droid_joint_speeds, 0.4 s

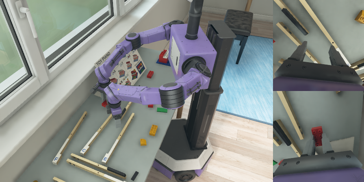R joints 81 -3 90 58 -66 -103 -142, 544 75 792, 1 1 -100, 82 -58 0, 24. L joints 120 51 45 107 -56 -77 80, 486 261 811, 0 0 -100, -22 97 0, 70. Torso joints 659. Base. Camera 439 1105 1763, -6 -75 -66, -100 9 -1

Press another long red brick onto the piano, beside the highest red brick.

[0.28, 0.04, 0.01, 0.09, 0.33, -0.21, 0.69, 1.00, 0.00, 0.00, 0.00, 0.00, 0.00, 0.00, 0.00, 0.25, 0.001, 0.000, 0.000, 0.000]
